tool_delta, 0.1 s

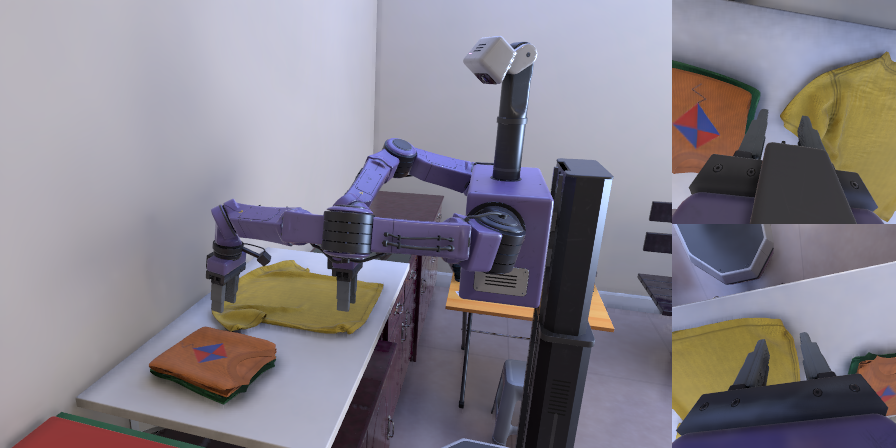R 26 526 1056, -3 100 -9, -29 -10 -95, 44. L -263 533 1069, -14 99 4, 34 1 94, 44. Base. Camera 610, 0 30 95, 100 0 0

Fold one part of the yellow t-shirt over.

R497504527509500500500 L491504519498487511500 B500500500
